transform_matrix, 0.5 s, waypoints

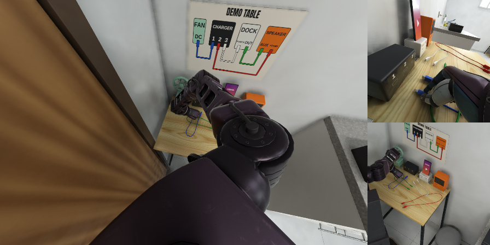R 394 -421 863, 24 -40 -88, -89 -46 -4, 0, tips 13 30 105, 14 45 106, 5 37 61, -8 34 54, -18 33 49. Base. Head -42 60. Camera 100 -48 1561, 37 -33 -87, -67 -74 0
matrix: 0.392 -0.887 0.244 0.394 -0.792 -0.460 -0.402 -0.421 0.469 -0.035 -0.883 0.863; gripper: 0.000; thumb: 0.013 0.030 0.105; index: 0.014 0.045 0.106; middle: 0.005 0.037 0.061; ring: -0.008 0.034 0.054; little: -0.018 0.033 0.049
base: 0.000 0.000 0.000
head: -0.741 1.052

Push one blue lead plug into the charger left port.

matrix: 0.385 -0.891 0.241 0.394 -0.795 -0.453 -0.404 -0.422 0.469 -0.036 -0.882 0.862; gripper: 0.001; thumb: 0.016 0.053 0.093; index: 0.018 0.022 0.094; middle: 0.005 0.037 0.055; ring: -0.008 0.034 0.051; little: -0.017 0.033 0.046
head: -0.739 1.051
